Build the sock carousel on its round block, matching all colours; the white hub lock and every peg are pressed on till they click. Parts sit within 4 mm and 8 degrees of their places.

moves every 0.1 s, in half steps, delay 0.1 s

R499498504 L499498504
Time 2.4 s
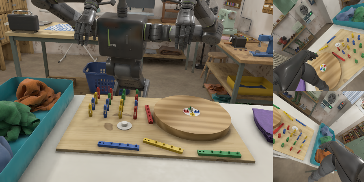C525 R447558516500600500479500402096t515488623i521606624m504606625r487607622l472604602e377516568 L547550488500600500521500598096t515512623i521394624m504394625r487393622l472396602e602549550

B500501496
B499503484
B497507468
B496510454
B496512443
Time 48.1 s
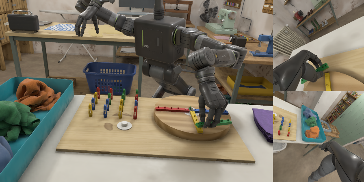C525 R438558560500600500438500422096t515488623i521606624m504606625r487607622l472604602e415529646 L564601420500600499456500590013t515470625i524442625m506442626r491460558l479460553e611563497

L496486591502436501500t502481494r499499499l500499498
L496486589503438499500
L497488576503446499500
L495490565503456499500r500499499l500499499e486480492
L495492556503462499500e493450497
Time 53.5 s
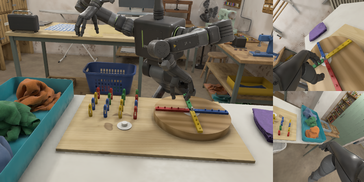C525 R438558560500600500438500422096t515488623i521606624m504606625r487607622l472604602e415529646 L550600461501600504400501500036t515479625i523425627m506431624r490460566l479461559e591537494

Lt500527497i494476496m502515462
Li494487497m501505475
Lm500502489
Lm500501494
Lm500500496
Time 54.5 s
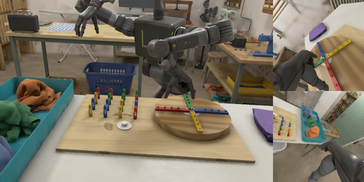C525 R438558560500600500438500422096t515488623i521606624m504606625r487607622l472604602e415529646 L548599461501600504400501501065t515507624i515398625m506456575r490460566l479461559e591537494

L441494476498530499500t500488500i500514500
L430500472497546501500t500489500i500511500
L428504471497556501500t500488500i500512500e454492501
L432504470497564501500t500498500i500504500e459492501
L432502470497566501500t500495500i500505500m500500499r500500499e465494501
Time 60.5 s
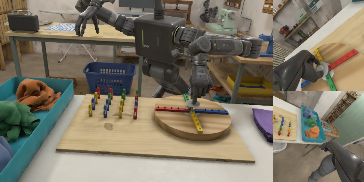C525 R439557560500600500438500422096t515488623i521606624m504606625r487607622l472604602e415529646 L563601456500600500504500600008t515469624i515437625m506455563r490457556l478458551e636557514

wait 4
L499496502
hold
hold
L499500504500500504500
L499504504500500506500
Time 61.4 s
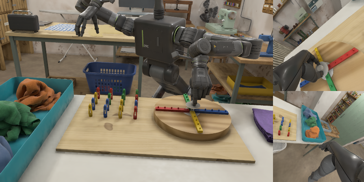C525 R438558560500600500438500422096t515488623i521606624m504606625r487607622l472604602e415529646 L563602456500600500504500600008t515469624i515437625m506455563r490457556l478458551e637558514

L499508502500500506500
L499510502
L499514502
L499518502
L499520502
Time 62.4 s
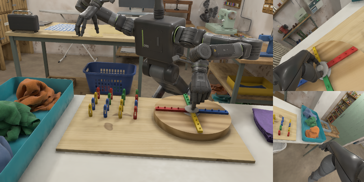C525 R439557560500600500438500422096t515488623i521606624m504606625r487607622l472604602e415529646 L563607456496600499504502600008t515469624i515437625m506455563r490457556l478458551e638559515

hold
L501508503t501486496i502514496
L501498503t501495499i501505499
L499494502t500501500i500499500
L499490502t500502500
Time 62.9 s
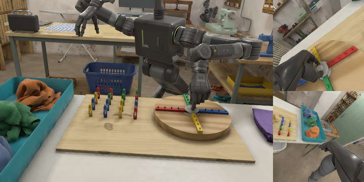C525 R438558560500600500438500422096t515488623i521606624m504606625r487607622l472604602e415529646 L563607457496600500504501600009t515469624i515436625m506455563r490457556l478458551e638559515

L499478502t500502500i500498500
L492466503t500502500i500498500
L467468506t500505500i500495500m500500502r500501501l500501501
L437478511499500502500t500507500i500494500m500501506r500501502l500500503
L406488514500500504500m500502507r500502506l500501503
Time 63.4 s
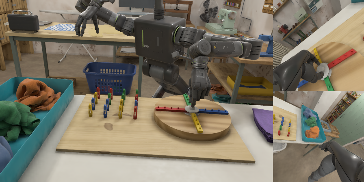C525 R439557560500600500438500422096t515488623i521606624m504606625r487607622l472604602e415529646 L561603457496600500504500600014t515473624i515432626m506455563r490457556l478458551e636557514

L385494518501500507500m500501507r500501504l501503504e421442444
L371498519501500509500m500500506r500503504l501502505
L365498519500500511500m500500502r500502503l500500503
L366500521500500511500m500500502r500501503l500499503
L375500521500500511500m500500502r500500502l500500502
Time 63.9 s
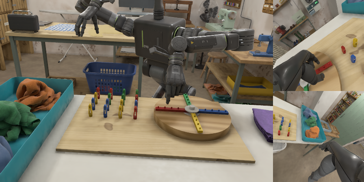C525 R438558560500600500438500422096t515488623i521606624m504606625r487607622l472604602e415529646 L533602461491600500504500600021t515479624i515427626m506457573r490461562l478461557e616545501

L392498517499500508500r500500502e406474471
L410500515500500506500r500500502
L433504512r500499501
L458510509r500499501
L479506504
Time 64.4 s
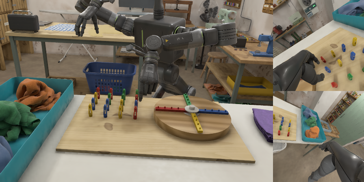C525 R438558560500600500438500422096t515488623i521606624m504606625r487607622l472604602e415529646 L507603465485599500504500600022t515479624i515427626m506457574r490461565l478461559e594540494

hold
hold
L502498501
hold
hold
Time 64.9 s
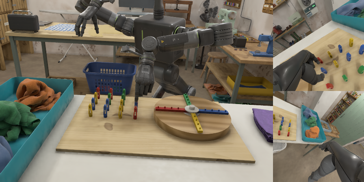C525 R438558560500600500438500422096t515488623i521606624m504606625r487607622l472604602e415529646 L505604465485599500504500600022t515479624i515427626m506457574r490460566l478461559e591540493

hold
L502498501
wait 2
L502520501500498500500t501495500i500506500
L502540501500496500500
L504554501502496501500t500495500i500506500
L502550501t500496500i500506500e491518494
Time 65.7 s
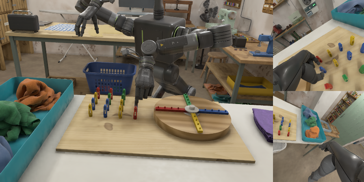C525 R438558560500600500438500422096t515488623i521606624m504606625r487607622l472604602e415529646 L505610465485599500502500600014t515474624i515433626m506457574r490460566l478461559e590543492

L502540501t500496500i500506500e491512496
L499526502t500496500i500506500
L501512503t500496500i501507500
L501506503t500496500i501506500
L502500501t500496500i501507500
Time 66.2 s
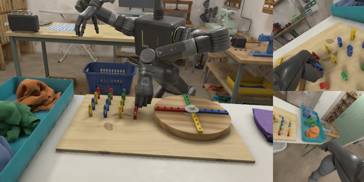C525 R438558560500600500438500422096t515488623i521606624m504606625r487607622l472604602e415529646 L505617465484599501502499600004t515469624i516442626m506457574r490460566l478461559e589545492

Lt500495500i500503500
Lt500495500i500501499
L501496503t500499500i501505499
L501484503t500495498i502511497m500500499r500500499
L504468501t500491496i502516495m500500497r500500497l501500497
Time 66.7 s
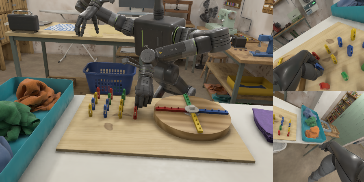C525 R438558560500600500438500422096t515488623i521606624m504606625r487607622l472604602e415529646 L505616465484599501502499600001t515466625i516444627m506457574r490460566l478461559e589545492

L515450500t501487496i502517494
L530440499t501486495i502514494m500500497r500500497
L562444495t502485496m500500497r500500497l501499498e567486521
L592456492t502486496i502513495m500500497l501499498e596498528
L617470487500502500500m500500497r500500497l501499498e618516539
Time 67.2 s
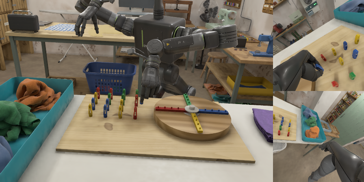C525 R438558560500600500438500422096t515488623i521606624m504606625r487607622l472604602e415529646 L516604464484599500502500600000t515466624i516446626m506457569r490460561l479460555e602542495

L628480487m500500497r500500497l500500498e627536549
L633484487500502500500e627548560
L631484486500502500500i503515495m500500497r500499497l500500498e615556568
L631482486e606562575
L630484488501502498500m500500497l500499498
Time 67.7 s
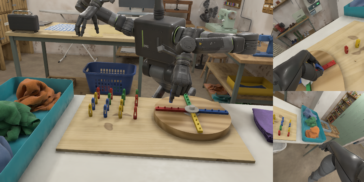C525 R439557560500600500438500422096t515488623i521606624m504606625r487607622l472604602e415529646 L544600460484599501503500600000t515466624i517446626m506456566r491460558l479460553e627551506

L626484488499504497500
L614486490m500499498r499499499
L599494490
L580502494e528548548
L549516496t503486495m500499500r500498499l500499500
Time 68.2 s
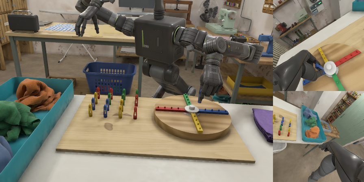C525 R439557560500600500438500422096t515488623i521606624m504606625r487607622l472604602e415529646 L572598457484599501505500600000t515466624i518446626m506456563r490459556l478459551e645566524

L524524499500500500500
L506520500
hold
hold
hold
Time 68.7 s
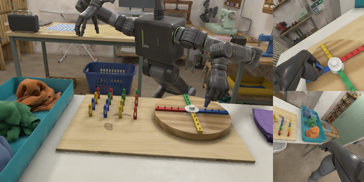C525 R439558560500600500438500422096t515488623i521606624m504606625r487607622l472604602e415529646 L577602456484599501505500600000t515465624i518446626m506455563r490457556l478458551e647571529

hold
hold
Lt504487496
hold
L497496503
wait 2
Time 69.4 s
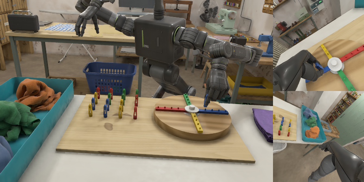C525 R439557560500600500438500422096t515488623i521606624m504606625r487607622l472604602e415529646 L577602456484599501505500600001t517466624i518446626m506455563r490457556l478458551e647571529

hold
L502502501492494499500
L504504500484488496500
L504504500486490497500
L502502501
L500506500
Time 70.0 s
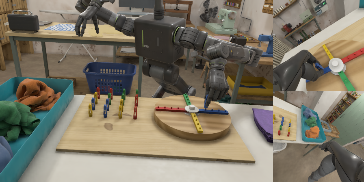C525 R439557560500600500438500422096t515488623i521606624m504606625r487607622l472604602e415529646 L578603456486599493500507600001t517466624i518446626m506455563r490457556l478458551e648571530

L499510502
L499514502
L499516502
L499520502
L499524502
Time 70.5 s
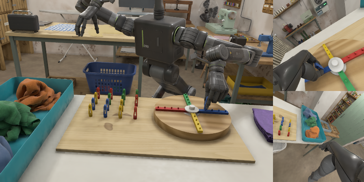C525 R439557560500600500438500422096t515488623i521606624m504606625r487607622l472604602e415529646 L578605455486599492500508600000t517466624i518446626m506455563r490457556l478458551e648571530

L499522502
L502520501
hold
hold
L501504503t501493498i500508497
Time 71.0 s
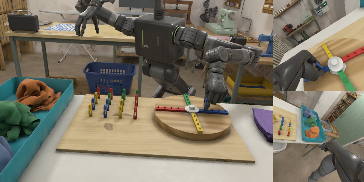C525 R438558560500600500438500422096t515488623i521606624m504606625r487607622l472604602e415529646 L578607456486599492500508600000t517465624i518446626m506455563r490457556l478458551e648572531

L501498503t499500500i500501500
L500496500t500501500i500499500
L500492500t500502500i500499500
L499480502t500502500i500498500
L499462502t501502500i500495500
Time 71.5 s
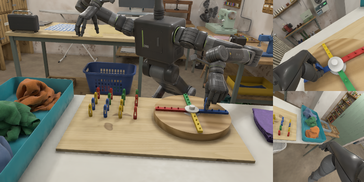C525 R439557560500600500438500422096t515488623i521606624m504606625r487607622l472604602e415529646 L578606456486599493500507600003t517469624i518446626m506455563r490457556l478458551e648571530

L497438501t500507499i499485498m500501504r500502504l501502502
L490428503t499515499i498477497m500501506l500501503
L455442505t498513500i497479498r500502507l501502506
L412468510t498506500i498492499m500500506l500500504
L376494513503500499500t499499501i499501501m500500505r500500503
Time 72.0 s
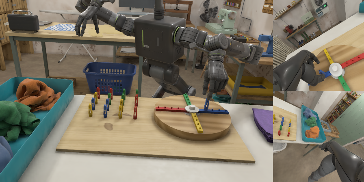C525 R439557560500600500438500422096t515488623i521606624m504606625r487607622l472604602e415529646 L573593456486599492500508600027t516482624i515424625m506456569r490459561l479460555e646568527

L363506514t499496500m500501505r500500502l500500502
L356512515504502501500t500497500r500500502e409422416
L358512516i500501500e398420422
L360512515504502501500r500500502l500500501e387428428
L360512515504502501500i500501500e377444435
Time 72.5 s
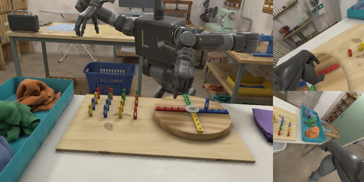C525 R438558560500600500438500422096t515488623i521606624m504606625r487607622l472604602e415529646 L539595459486599495500505600022t515479624i515427625m506457574r490459565l478460558e627550507

L358512514504502501500l500501501e367456444
L360512515e365462456
L362512516504502501500l501501501
L362510516
L367510515504502501500
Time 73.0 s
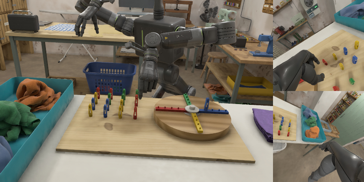C525 R438558560500600500438500422096t515488623i521606624m504606625r487607622l472604602e415529646 L505599463485599499502502600022t515479624i515427626m506457574r490459566l479461560e594539494

L376510514e379498496
L392508512501502503500e393498504
L412508510
L437512507
L457510504
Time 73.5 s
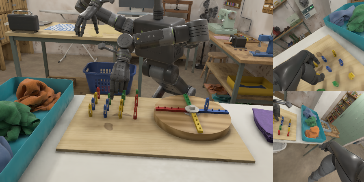C525 R438558560500600500438500422096t515488623i521606624m504606625r487607622l472604602e415529646 L476602466485599501503500600021t515479624i515427626m506457574r490459566l479461560e563539494

L480508503
hold
hold
hold
hold
hold
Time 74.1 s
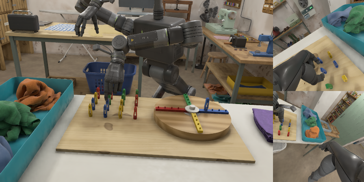C525 R438558560500600500438500422096t515488623i521606624m504606625r487607622l472604602e415529646 L473604466484599500503500600021t515479624i515427626m506457574r490459566l479461560e560540494

L504496500
hold
L504498500
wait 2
L504518501t500496500i500506500
L504540500
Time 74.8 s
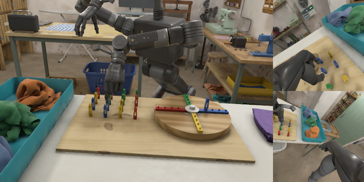C525 R438558560500600500438500422096t515488623i521606624m504606625r487607622l472604602e415529646 L474604466484599500503500600021t515479624i515427626m506457574r490459566l479461560e560540494

L504554500t500496500i500506500
L503552499t500496500i500506500
L502538501t500496500i500506500e492516499
L501526503i500506500e496508500
L501512503t500496500i501506500
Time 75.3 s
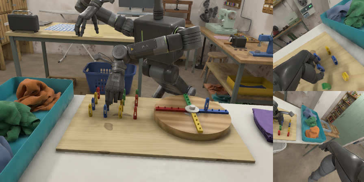C525 R438558560500600500438500422096t515488623i521606624m504606625r487607622l472604602e415529646 L474615466485599500503500600011t515473624i515436626m506457574r490459566l479461560e559546493

L501508503t500496500i501506500
Lt500496500i501506500
Lt500496500i501506500
Lt500496500i500501499
L501496503t500496500
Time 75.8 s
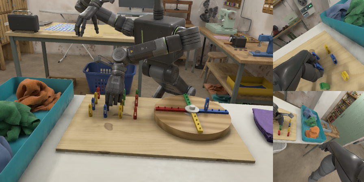C525 R438558560500600500438500422096t515488623i521606624m504606625r487607622l472604602e415529646 L474617466484599500503500600003t515468624i516443627m506457574r490459566l479461560e559546493

L501484503t499500500i500504499
L504468501t500496499i501511498m500500499r500500499l500500499
L513446499t501491497i503516496m500500497r500500497l500500497
L527434498t502486495i503516494l501500497
L552428495m500500497r500500497e556464499
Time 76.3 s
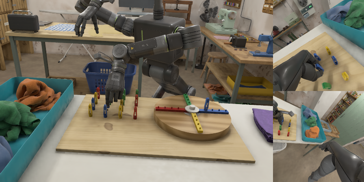C525 R438558560500600500438500422096t515488623i521606624m504606625r487607622l472604602e415529646 L475612466485599500503500600001t515467625i516446626m506457573r490459565l479461559e560544493

L580434494t502484495m500500497r500500497l501499497e582464499
Re499500502 L609444492t502486496m500500497e610472501
L627456491i502515495m500500497r500500497e625484505
L632468489m500500497r500500497l500500498
L632470489498500499500
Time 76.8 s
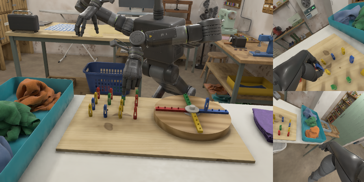C525 R438558560500600500438500422096t515488623i521606624m504606625r487607622l472604602e415529646 L495597464484599500503501600000t515466624i517446626m506457568r490459561l479460555e582537493

L634474489m500500497r500499497l500500498
L634472489
L633472491
L631472490499500497500i501514495m500499498r499499499l500499499
L633472491
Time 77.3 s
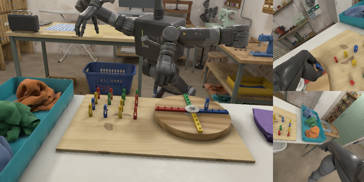C525 R438558560500600500438500422096t515488623i521606624m504606625r487607622l472604602e415529646 L527591461484599499503502600000t515467624i518447626m506457565r491459557l479460552e614543500

L631472490498498499500
L633472491t503485495m500499499r500499499l500499499
L631472490
L631480490499500497500e561568568
L629492492e547574564
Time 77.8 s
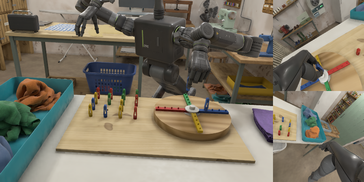C525 R438558560500600500438500422096t515488623i521606624m504606625r487607622l472604602e415529646 L560584458484599498502503600001t515467625i517447626m506455563r490458556l478459551e638557516

L613524492e538574561
L589552493
L553572498
L522572500498498499500
L502560501
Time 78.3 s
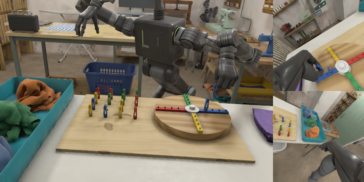C525 R439557560500600500438500422096t515488623i521606624m504606625r487607622l472604602e415529646 L585592455485599497502503600001t515467624i517447626m506455562r490457556l478458551e648573530

L497544501
L497524501e503508508
Le499508502
L499498502
hold
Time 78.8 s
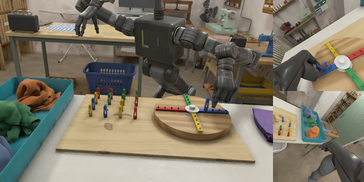C525 R439557560500600500438500422096t515488623i521606624m504606625r487607622l472604602e415529646 L585602455485599496502504600001t515467624i517447626m506455562r490457556l478458551e649576533

hold
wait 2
L495498502
Lt503484495i502512495
hold
hold
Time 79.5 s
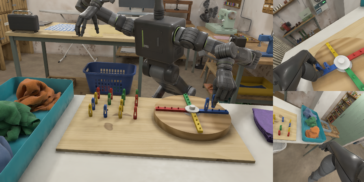C525 R439557560500600500438500422096t515488623i521606624m504606625r487607622l472604602e415529646 L585602455485599496501504600001t516467624i516447626m506455562r490457556l478458551e649576533

hold
L501502503499498504500
L503508503497496507500
L503512503
L501512503
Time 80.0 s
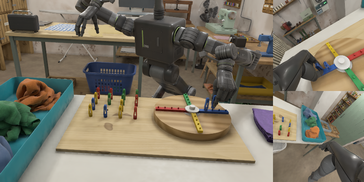C525 R439557560500600500438500422096t515488623i521606624m504606625r487607622l472604602e415529646 L585603455482598495500505600001t516466624i516446626m506455562r490457556l478458551e649577535

L499512502
L499514502
L499520502
L499524502
L500524500
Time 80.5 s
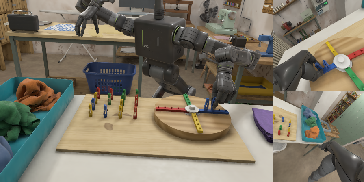C525 R439557560500600500438500422096t515488623i521606624m504606625r487607622l472604602e415529646 L585606456482598494500506600000t516465624i516446626m506455562r490457556l478458551e650577536

hold
hold
L500504500t501490497i502511497
L500498500t500497499i500504499
L500496500t500501500i500500499
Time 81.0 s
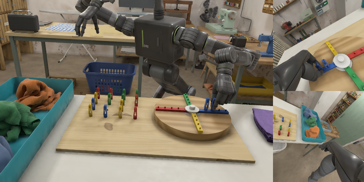C525 R439558560500600500438500422096t515488623i521606624m504606625r487607622l472604602e415529646 L585606456482598495499505600001t516466624i516445626m506455562r490457556l478458551e650577536

L500492500t500501500i500499500
L499480502t501500500i500496500
L499464502t500500499i499495500e495504491
L499444502t500504499i498487500m500501502r500501501l500501501
L493432501t499511500i498479499m500501506r500503503
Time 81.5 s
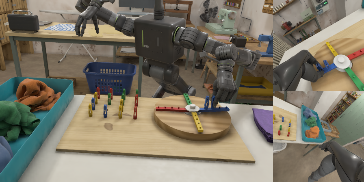C525 R439557560500600500438500422096t515488623i521606624m504606625r487607622l472604602e415529646 L585601456482598495499505600006t516470624i516443627m506455563r490458556l478459551e649577535

L461440501t499514500i499480497m500501504r500502506l501502505
L421462498t499508500i500490498m500501507l501501504
L387486497t499501500i500499500m500500506r500500503
L370502495501502498500m500500506r500500502l500499503
L363510497r500500502l500500503
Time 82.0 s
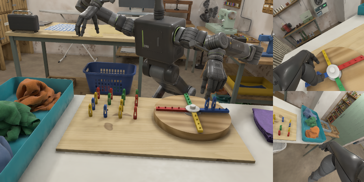C525 R439557560500600500438500422096t515488623i521606624m504606625r487607622l472604602e415529646 L569593455482598495500505600024t515481624i515427625m507457572r490460562l479460555e645568525

L363512497503502499500r500500502
L365512497t500499500r500500502e404414422
L365510497502502501500m500500501r500500502l500500501e391420428
L365508497r500500502e384434436
L365510497502502501500e374450443
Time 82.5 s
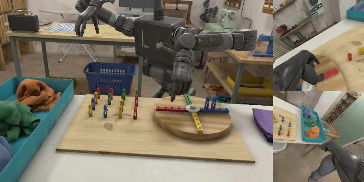C525 R438558560500600500438500422096t515488623i521606624m504606625r487607622l472604602e415529646 L533597454483599497501503600022t515479624i515427625m507457574r490460565l478460559e618544502

L363510497502502501500l501501501
L365510497503502499500
L365508497
L367508498500502500500e367490481
L372508498500502500500e371494489
